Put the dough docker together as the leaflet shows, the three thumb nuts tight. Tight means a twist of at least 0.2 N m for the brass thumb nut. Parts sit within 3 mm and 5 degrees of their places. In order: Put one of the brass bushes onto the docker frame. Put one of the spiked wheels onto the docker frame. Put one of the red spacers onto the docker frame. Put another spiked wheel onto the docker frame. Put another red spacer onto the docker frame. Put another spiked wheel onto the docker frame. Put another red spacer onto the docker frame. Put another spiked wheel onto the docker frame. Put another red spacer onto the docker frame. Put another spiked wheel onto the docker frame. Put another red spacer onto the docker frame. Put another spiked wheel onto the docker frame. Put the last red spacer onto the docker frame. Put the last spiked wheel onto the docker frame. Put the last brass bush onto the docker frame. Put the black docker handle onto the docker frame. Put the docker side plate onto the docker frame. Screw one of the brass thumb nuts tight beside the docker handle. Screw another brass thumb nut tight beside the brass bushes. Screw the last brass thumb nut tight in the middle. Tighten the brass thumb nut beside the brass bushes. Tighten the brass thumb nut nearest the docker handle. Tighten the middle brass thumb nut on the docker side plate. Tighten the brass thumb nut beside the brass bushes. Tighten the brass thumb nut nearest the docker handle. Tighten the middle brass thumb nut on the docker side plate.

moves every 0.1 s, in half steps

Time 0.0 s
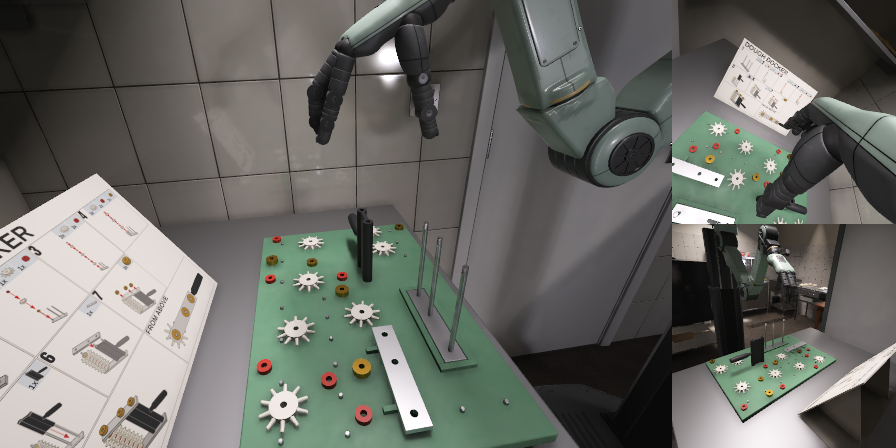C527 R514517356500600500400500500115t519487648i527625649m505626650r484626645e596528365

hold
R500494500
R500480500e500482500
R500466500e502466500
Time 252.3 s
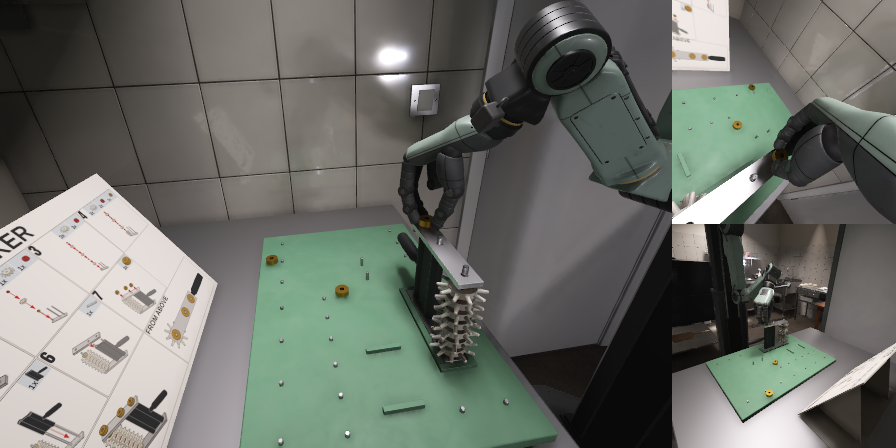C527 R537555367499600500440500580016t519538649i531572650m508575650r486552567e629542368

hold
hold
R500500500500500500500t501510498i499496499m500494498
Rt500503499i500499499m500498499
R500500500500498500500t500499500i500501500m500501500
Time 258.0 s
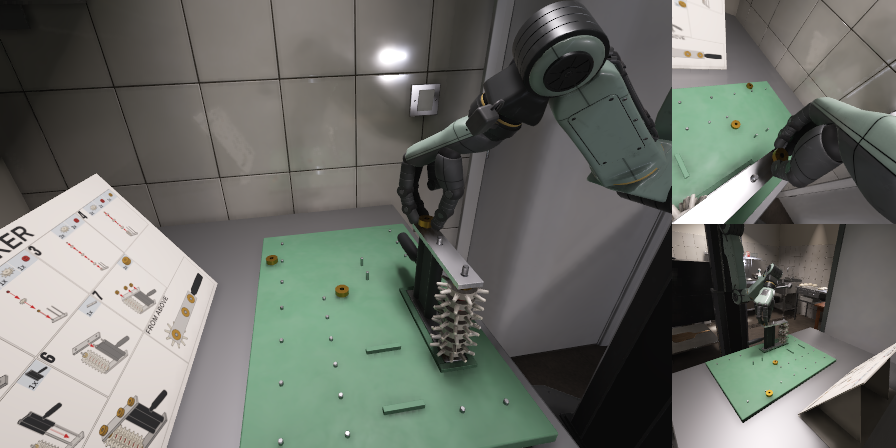C527 R537555367500600501442499582019t519537649i531574650m508575650r487551567e628542368

Rt500499500i500501500m500501500
R502500502500498500500
Rt500499500i500501500m500501500
R500500500500496500500t500499500
R500498500500492500500t500497500i500503500m500503500
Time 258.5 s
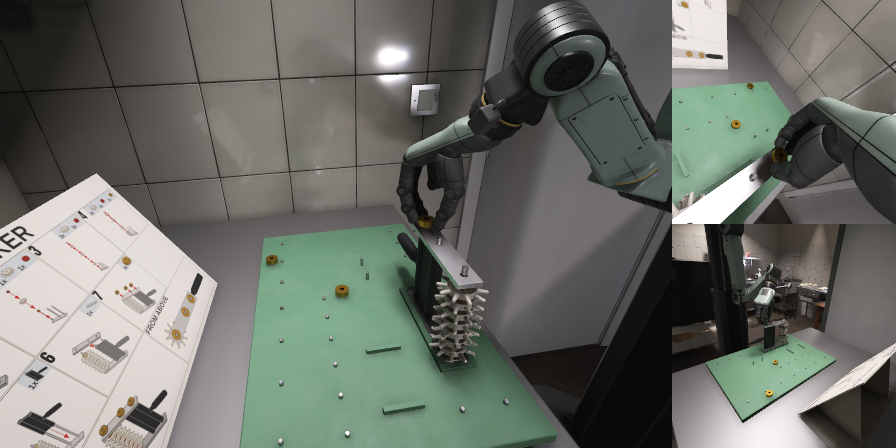C527 R537555367500600501441499581022t519535649i531576650m508576650r487551567e628542368

R500498500500482500500
R500500500500468500500t500499500m500503500r500499502
R502500500500448500500r500498506
R502500500498434500500r500497508
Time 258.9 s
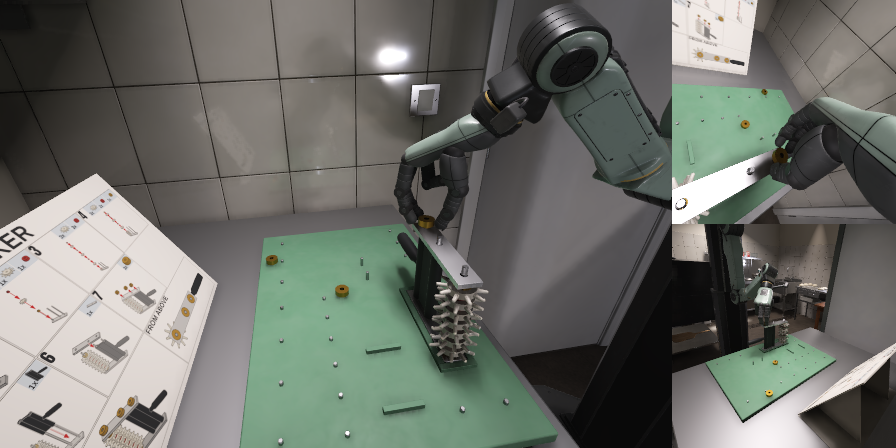C527 R537555367500600501423500564027t519533649i531579650m508580650r487550570e633542370

R502500502498428500500i500501500r500498508
R500500502500426500500r500499506
R498500500500428500500r500500504
R500500500498430500500
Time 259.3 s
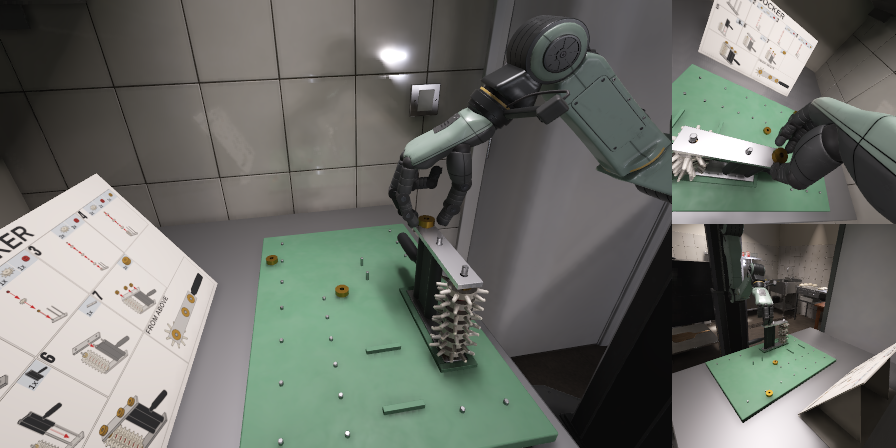C527 R537555367501600501402501520027t519533649i531580650m508580650r487548578e640542372

R500500500498430500500
R500500500498430500500
R500500502500430500500
R500500502500430500500
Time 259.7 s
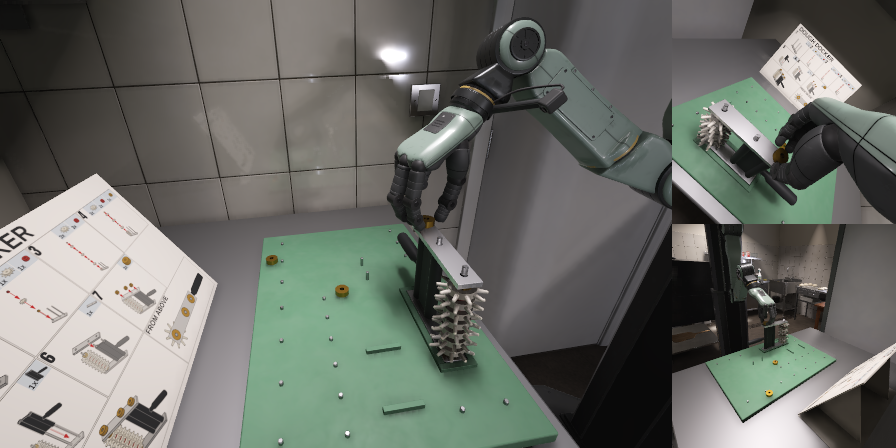C527 R537554367500600501408501461027t519533649i531580650m508580650r487548579e635542373

R500500500498428500500
R498500500498428498500
R498500502500440498500
R500500502500454498500
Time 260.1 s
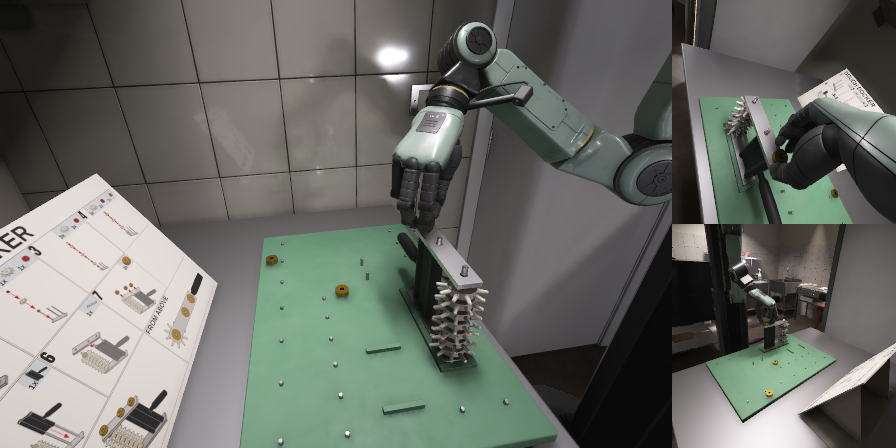C527 R537554368499600501439500421027t519533649i531580650m508580650r487548579e623541376

R502500500500474498500
hold
R500500498
R500500500500500500500
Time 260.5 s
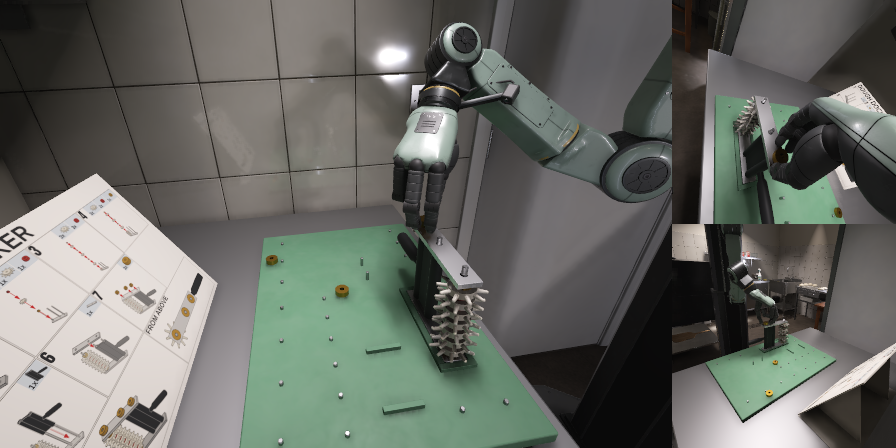C527 R537554368500600501449501414027t519533649i531580650m508580650r487548579e620540377

hold
Rt500501500i500499500m501499500
Rt500504500i500496500m501496500
R500500498t500505500i500495500m500495500
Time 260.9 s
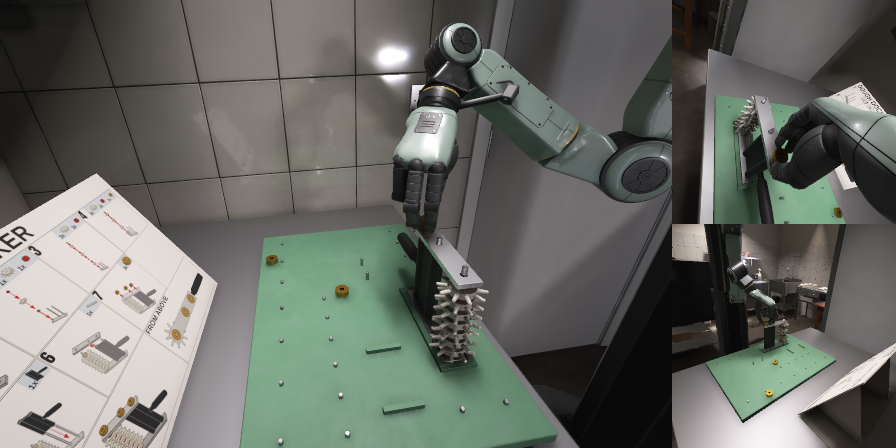C527 R537555368500600501449500414025t519534649i531578650m508579650r487548579e620540377

R500500498500502500500i500495500m500495500
Rt500499500i500495500m500499500
R498502500500504500500i500495500
R498502500500506500500i499495500
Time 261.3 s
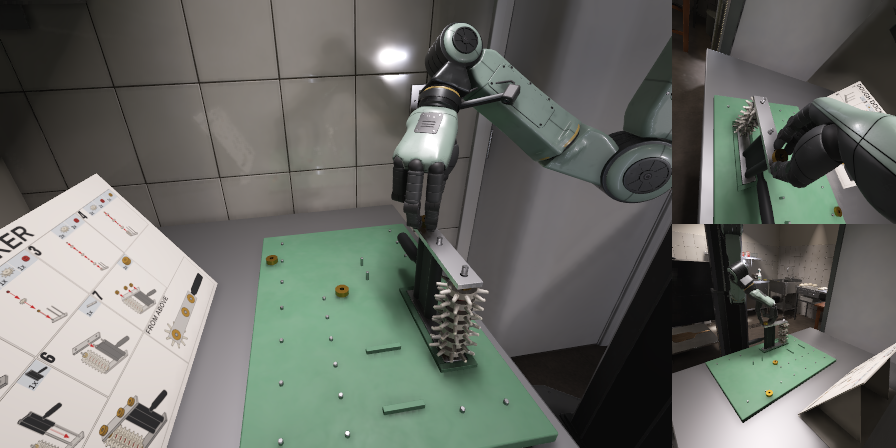C527 R537555367500600501447500415020t519535649i531572650m508576650r487548579e620540377

R500500502500516500500t501505499i499499499m500497499
R502500502500530500500t501510498i499498499m500496499r500500498
R502500500500548500500t501513497i499496498m499494498r500500496
R500500500500564500500t501509498m499496499
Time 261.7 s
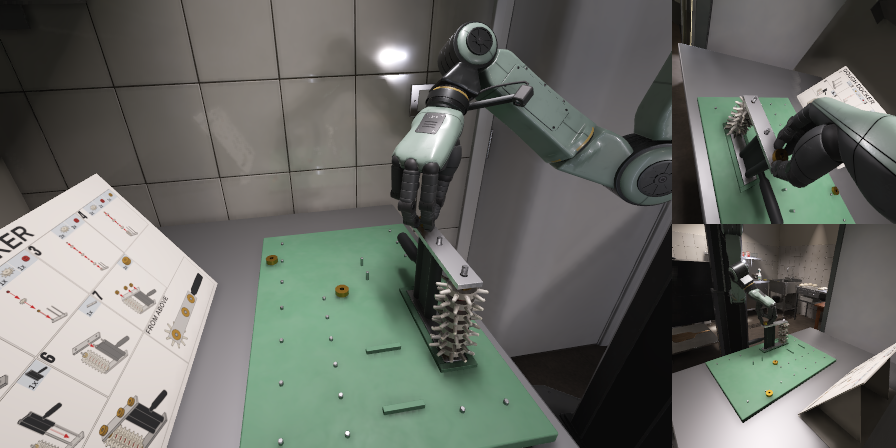C527 R537555367501600500429501429017t519537648i531572650m508575650r487548577e626541375

R500500500500572502500t501509497m500495498r500500496
R500500500500572502500t502510497i499494498m500495498r500500497
R500500500500572500500t502512497m500494498r500500497
R500500500502570500500r500501497
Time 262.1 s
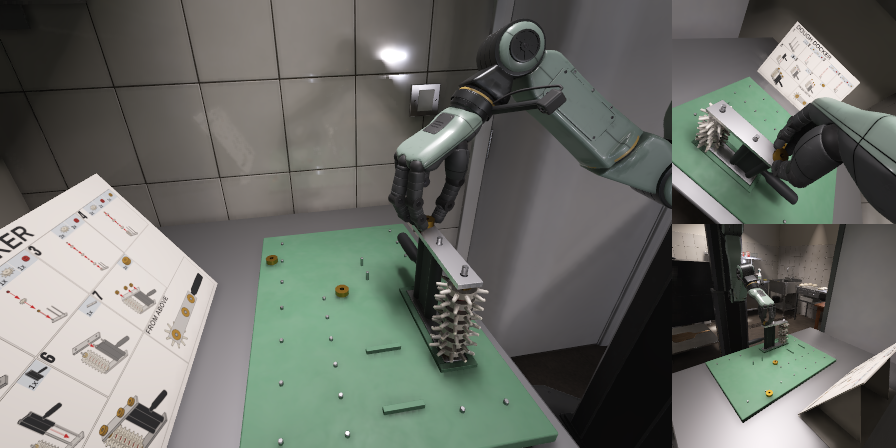C527 R537555367501600500403501477017t519537648i531572650m508574650r487548573e637542372

R500500500502570502500r500501497
R500500500500570502500r500501497
R500500500500570500500
R500500500502570500500t501511497r500501498
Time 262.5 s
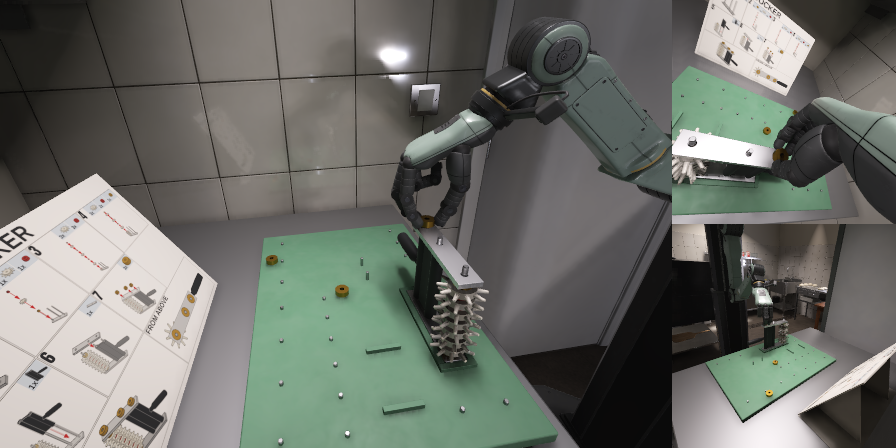C527 R537555367500600500404500529016t519538648i531572650m508574650r487550569e640542372

R500500500502572500500
R498500502500574500500
R498500502500564500500r500502499
R500498500500548500500
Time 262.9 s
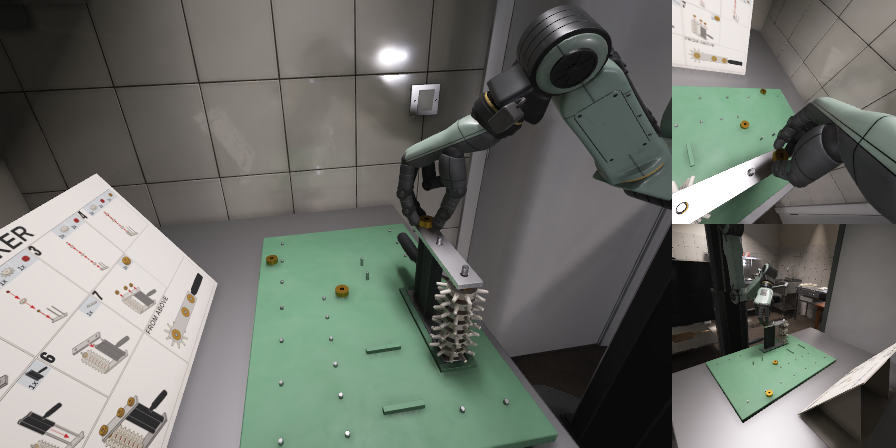C527 R537555367499600500432499573016t519538648i531572650m508574650r487551568e631542369

R500498502500530498500
Rt502509498m500495498
Rt502508498i499496499m500496498
Rt501510498i499495499m500495498
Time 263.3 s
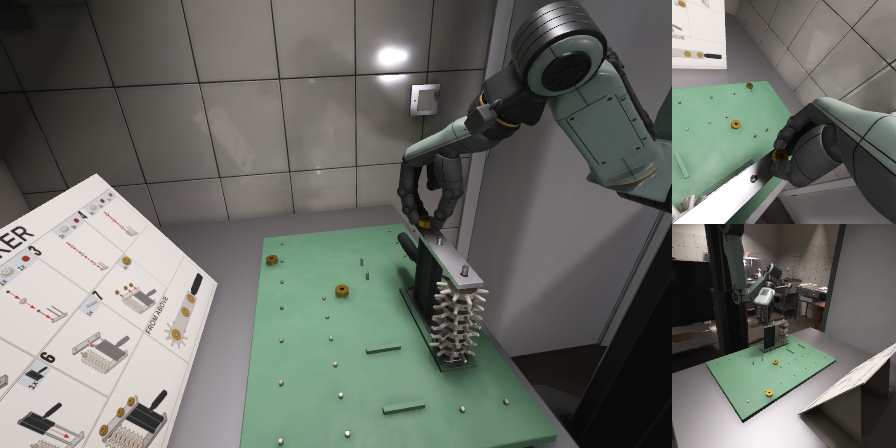C527 R536555367500600500443500582017t519537648i531572650m508574650r487552567e628542368

Rt501508498i499496499m500496498
hold
Rt501506499i499497499m500497499
Rt500502500i500499500m500499500
Rt500499500i500501500m500501500
R502500500500498500500
Ri500501500m500501500
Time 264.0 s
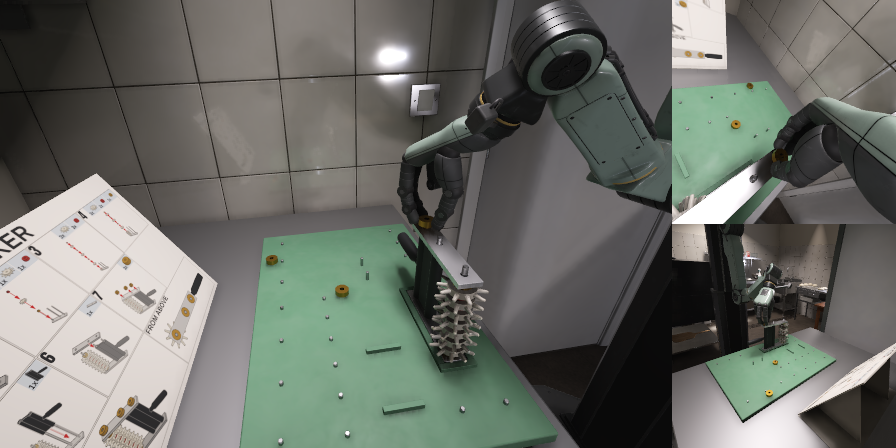C527 R537555367500600500442500582019t519535649i532573650m508575650r487552567e628542368

R500500500500496500500t500499500i500501500m500501500
R500500500500492500500t500497500i500504500m500504500
R500500500500480500500t500496500i500505500m500505500
R500500500500464500500t500497500m500503500
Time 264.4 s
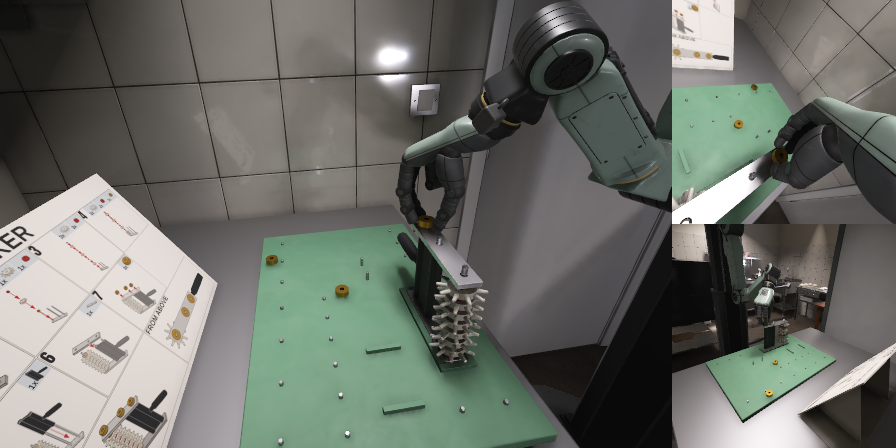C527 R537555367501600500435500576026t519533649i532577650m508579650r487552567e630542369

R502500500500446500500t500499500i500503500r500498505
R502500500500434500500t500501500i499501500r500498506
R502500500498428502500r500499506
R500498502498428502500r500499506
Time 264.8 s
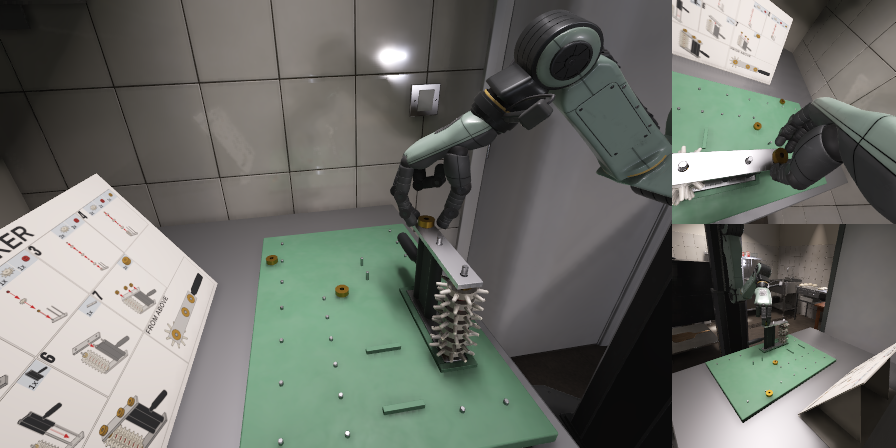C527 R537555367501600500408500539028t519532649i531580650m508580650r487550573e638542372

R500498502500428500500r500499506
R500500500500430500500r500498505
R498502500498430500500
R498500500498430500500
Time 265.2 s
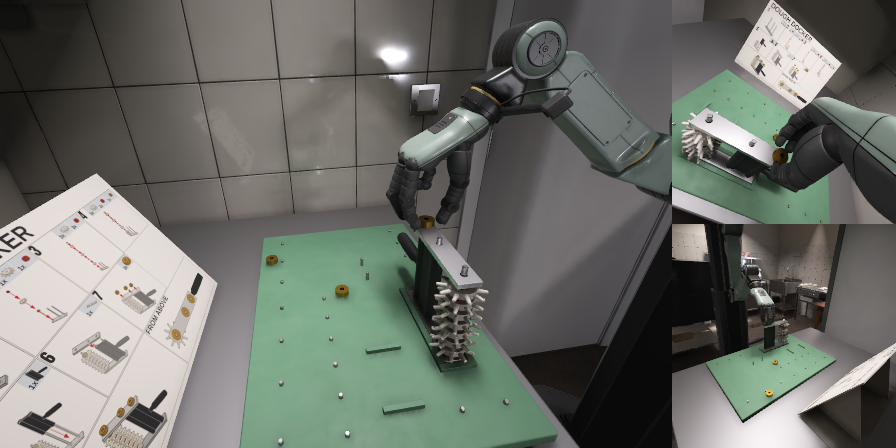C527 R537555367501600501401501486028t519533649i531580650m508580650r487548579e639542372

R500500502498430500500
R500500502500428500500
R500500500500428500500
R500500500500430498500
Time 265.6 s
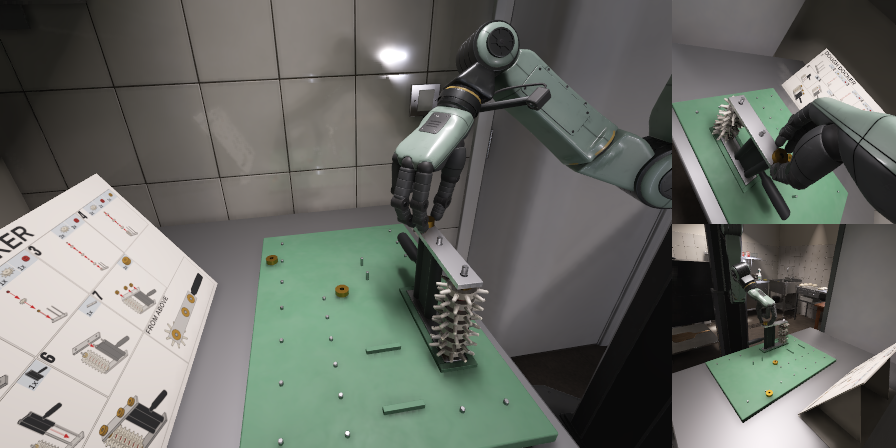C527 R537555367499600501423500436028t519533649i531580650m508580650r487548580e629542374

R500500502500440498500
R498500502498456498500
R500500500498476498500
hold
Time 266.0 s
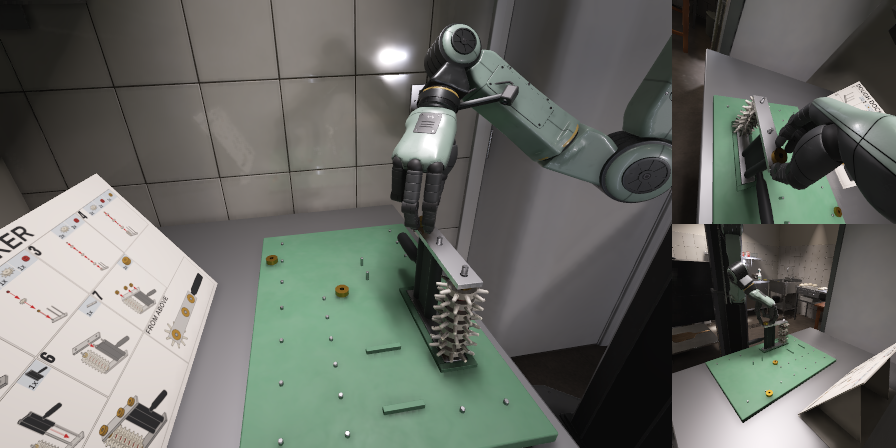C527 R536555368500600500449500414028t519533649i531580650m508580650r487548580e620540377

hold
Rt500502500i500498500m500498500
Rt500505500i500494500m500495500
R500502500502502500500t500505500i500494500m500495500
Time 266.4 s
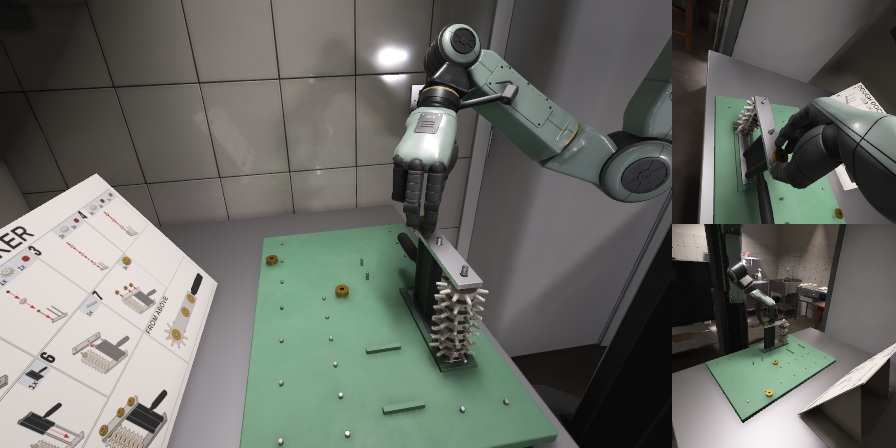C527 R537555368500600500449500414024t519534649i531577650m508578650r487548580e620540377

R502502500502504500500t500501500i500494500m500494500
R502500498500504500500t500499500i500498500m500498500
R502500500500506500500t501506499i500497499m500498499r500500499
R500500500500518500500t501512497i499496498m500497498r500500497
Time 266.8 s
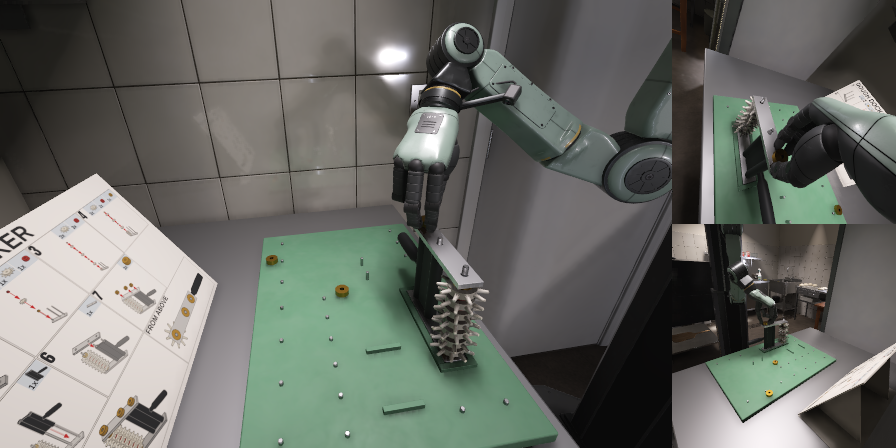C527 R537555367500600501446500416020t519535649i531573650m508575650r487548579e621541377

R500500500500530500500t502516496i499494498m500495497r500500496
R502500500500544500500t502514496m500494497r500500496
R502500500500558500500i499494498m499492497r500500496
R500500500500564502500t502511497m499493498r500500497
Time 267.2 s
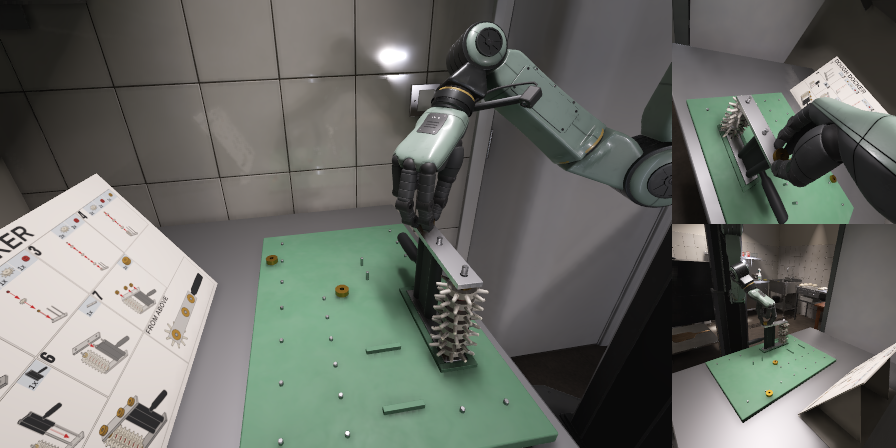C527 R537555368501600500422501438017t519538648i531573650m508576650r487548574e629542374

R500500500500564502500t502512497i499493498m499492497r500501497
R500500500502564500500r500501497
R500500500502562500500r500501497
R500500500500562502500r500501497
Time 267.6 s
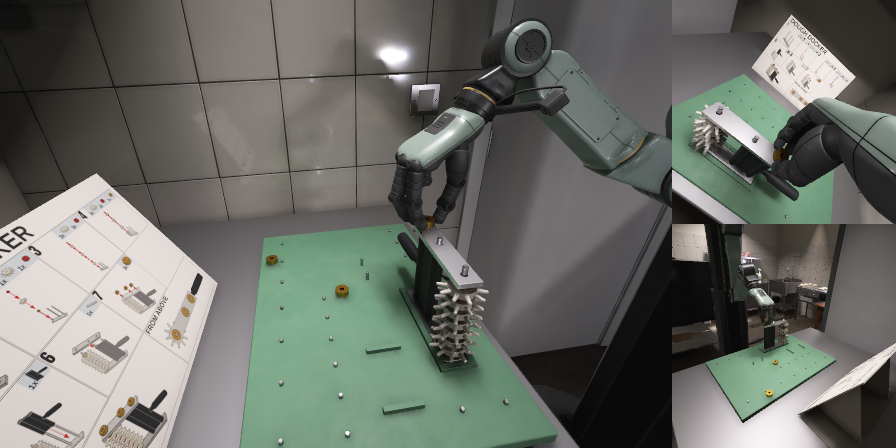C527 R537555367501600500402501482017t519537649i531573650m508575650r487549570e638542372

R502500502500564502500
R502500502502564500500
R500500500502564500500t503513496r500502499
R498500500500564500500
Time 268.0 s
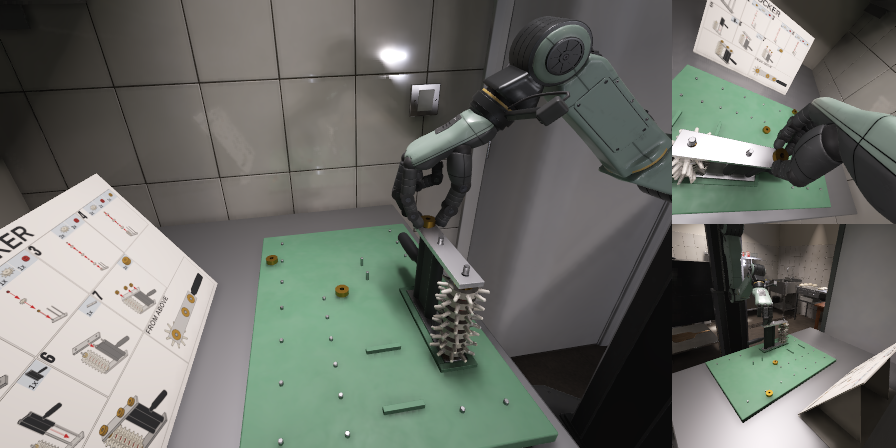C527 R537555367500600500405500530017t519537649i531573650m508575650r487550568e640542372

R498500502500564500500
R500500502500564500500
R500498500502562500500
R500498500502550500500
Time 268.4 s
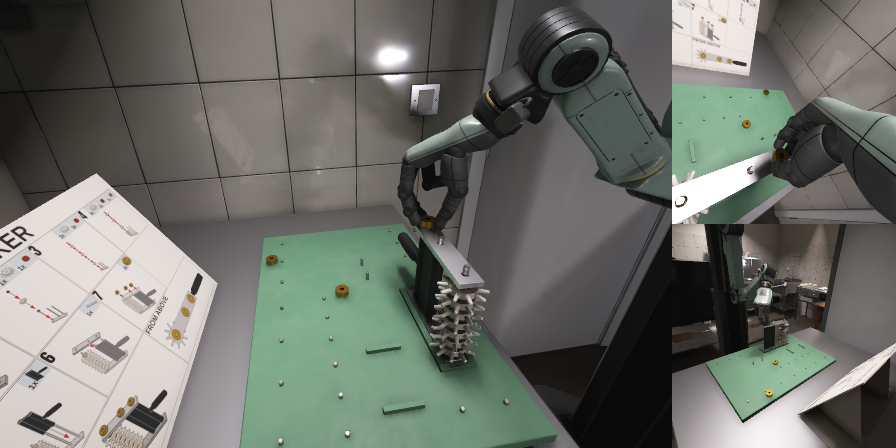C527 R537555367500600500429500571017t520537648i531573650m508575650r487552568e632542370

R500500500500536500500
R500498500500520498500
R500498500500506498500
hold
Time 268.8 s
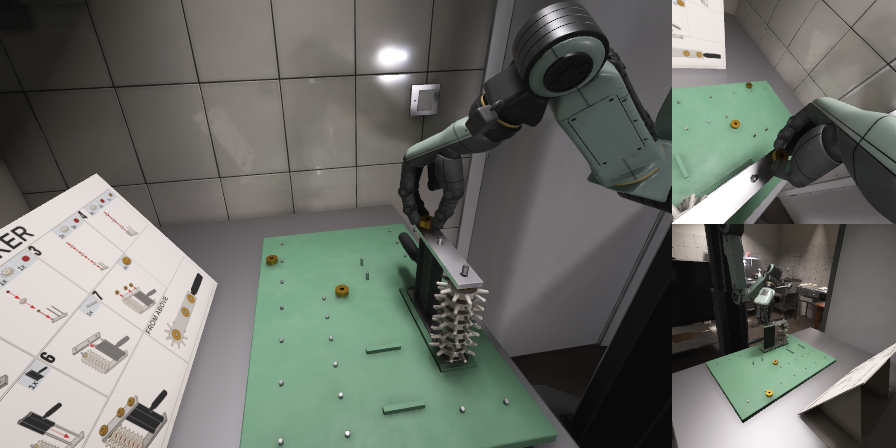C527 R537555367500600501443500582017t520537648i531573650m508575650r487552568e628542368

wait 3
Rt500507499i499497499m500497499
Rt499500500i500499500m500499500
R502498500500498500500t500499500i500501500m500501500
R502500500500496500500
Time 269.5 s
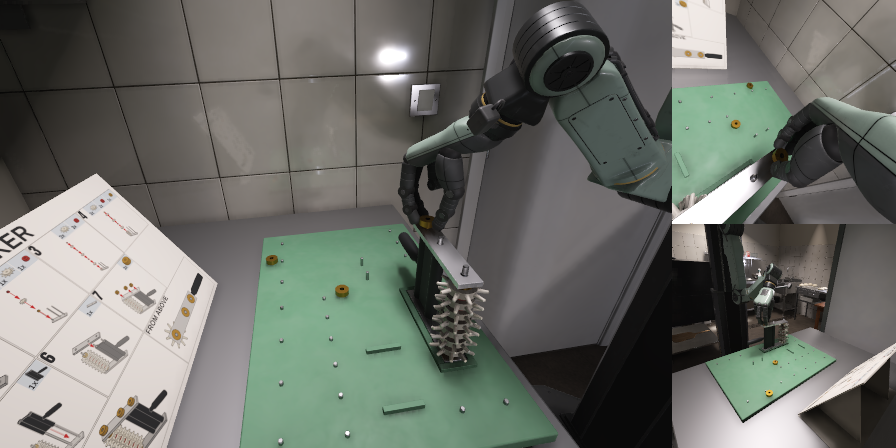C527 R537555367500600500442500582020t519536649i531574650m508576650r487552568e628542368

R500500500500496500500t501500500i500501500m500501500
R500500500500494500500t500499500i500501500m500501500
R500500500500482500500t500496500i500504500m500504500
R502500500500466500500
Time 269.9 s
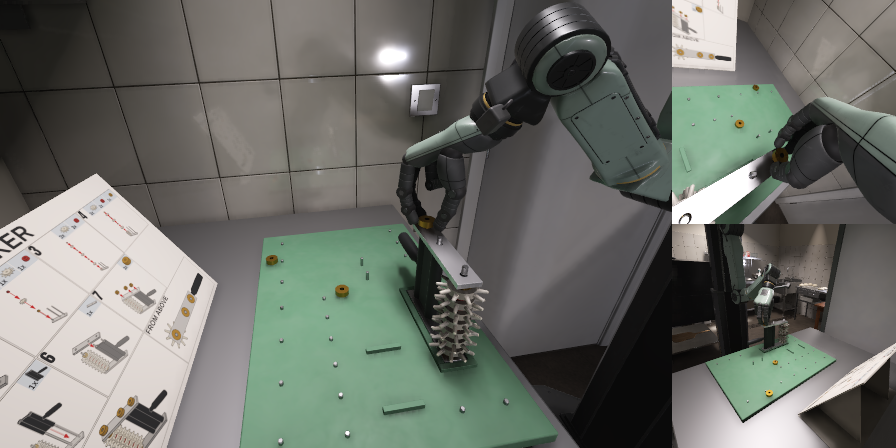C527 R537555367500600501433500575026t520533649i531577650m508579650r487552568e630542369

R502500502500448500500t500499500m500502500r500499501
R500500502500434500500i500502500r500498506
R500500500498428500500
R500500500498428500500i499501500r500499507
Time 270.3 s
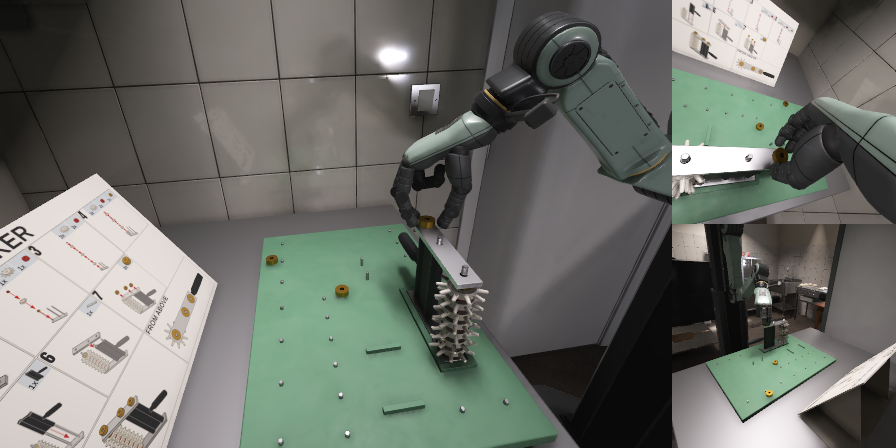C527 R537555367501600500406501534028t520533649i531579650m508580650r487550573e638542372

R500500500500428502500r500499506
R500500500500430502500r500499505
R500500500498430500500
R500500502498430500500
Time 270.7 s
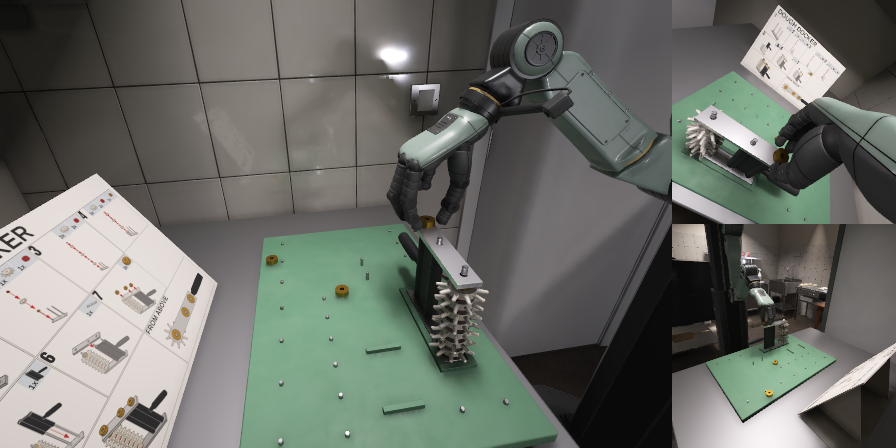C527 R537555367500600501402500480028t520533649i530580650m508580650r487549579e639542372

R500500502500430500500r500500501
R500500502500430498500
R500500500498428498500
R498500500498428498500
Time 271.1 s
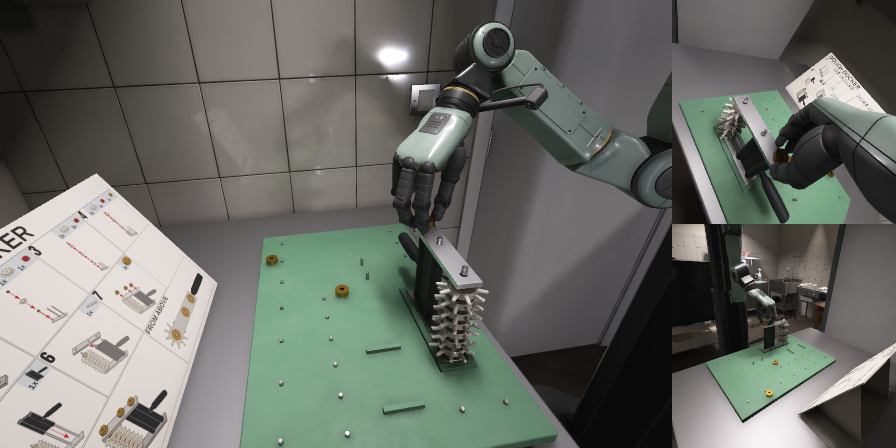C527 R537555367500600500422500438028t520533649i530580650m508580650r487549580e630542374

R498500502500438498500
R500500502500454498500
R502500500500476498500
R500498500500492500500
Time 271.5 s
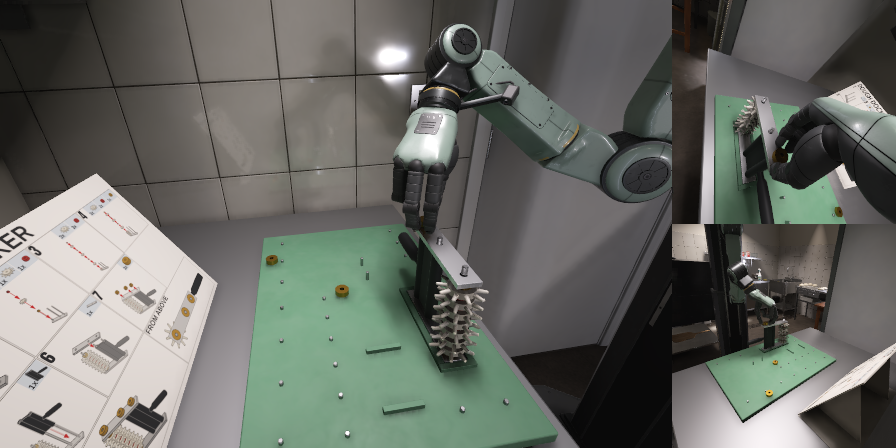C527 R537555368500600500448500414028t520533649i530580650m508580650r487549580e620540377

hold
R500500500
Rt500501500i500498500m500499500
Rt500505500i500494500m500495500
hold
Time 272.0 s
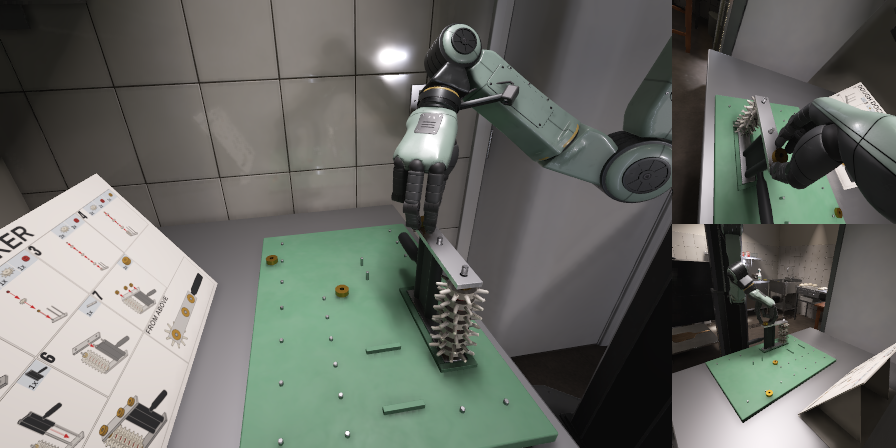C527 R537555368500600500449500414024t520534649i530577650m508578650r487549580e620540377

R500500498500502498500t500505500i500494500m500495500
Rt499500500i500499500m500495500
R500500500500504500500t500502499i500498499m500499499
R500502500500506500500t501508498i500496499m500498499r500500499
